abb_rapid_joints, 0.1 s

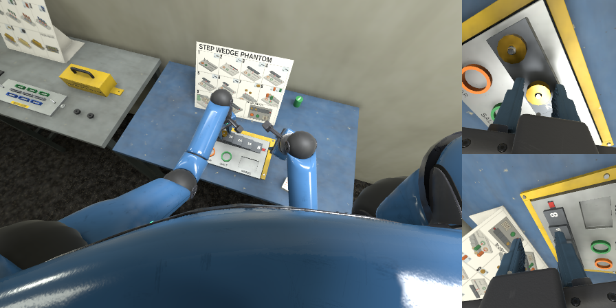R joints 0 -17 141 0 -96 126, 398 -216 175, 47 -1 -88, -71 59 -39, 41. L joints -28 26 74 0 -100 56, 531 -29 68, 0 -1 -100, 47 -88 0, 38. Torso joints 768. Base. Head -7 66. Camera 89 -7 821, 41 -5 -91, -12 -99 0
T_ROB_R: MoveAbsJ [-0.3,-17.2,141.2,-0.4,-95.8,126.1], vmax, fine, tool0;
T_ROB_R: g_MoveTo 40.6;
T_ROB_L: MoveAbsJ [-28.3,26.2,73.7,0.4,-99.9,56.3], vmax, fine, tool0;
T_ROB_L: g_MoveTo 38.0;
Set_torso [768.2];
Set_base [0.0,0.0,0.0];
Set_head [-6.8,65.9];

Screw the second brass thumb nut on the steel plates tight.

T_ROB_L: MoveAbsJ [-28.2,26.4,73.3,0.6,-99.9,82.1], vmax, fine, tool0;
Set_head [-6.9,65.8];
